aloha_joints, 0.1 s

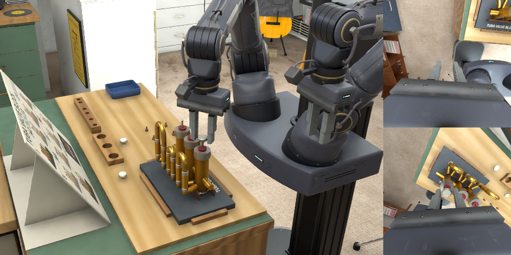R joints -57 54 -15 62 -2 80 9, 422 171 1049, 0 0 -100, 61 -79 0, 31. L joints -27 -20 -31 106 -30 91 -3, 267 377 1124, 0 0 -100, 0 -100 0, 29. Torso joints 512. Base. Camera 856 996 1583, -39 -79 -48, -90 44 1
[-0.478, -0.358, -0.537, 1.846, -0.530, 1.595, -0.048, 0.26, -0.994, 0.942, -0.266, 1.081, -0.028, 1.390, 0.153, 0.28, 0.512, 0.000, 0.000, 0.000]

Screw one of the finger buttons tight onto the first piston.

[-0.478, -0.358, -0.538, 1.847, -0.531, 1.594, -0.048, 0.26, -0.948, 0.936, -0.173, 1.079, -0.099, 1.393, -0.286, 0.28, 0.512, 0.000, 0.000, 0.000]
